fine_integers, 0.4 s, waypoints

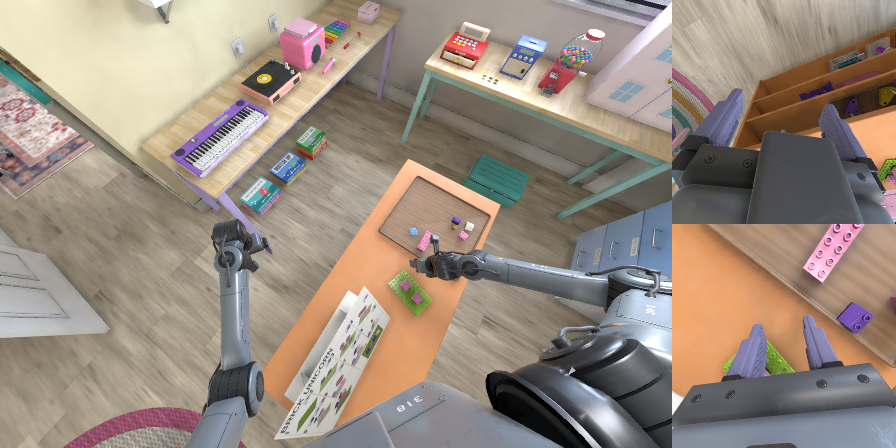R 290 -413 852, 31 -7 -95, -23 -97 0, 45. L 529 154 959, 0 0 -100, 0 -100 0, 94. Base. Camera 215 -23 1732, 37 -16 -92, -39 -92 0
29002,-41342,85225,30491,-3554,4900,4466,52894,15433,95942,-31413,1,-4,9400,0,0,0

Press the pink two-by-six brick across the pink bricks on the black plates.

33965,-48082,84592,28930,-11141,1760,4466,52871,15475,95939,-31416,0,1,9400,-4,-3,2
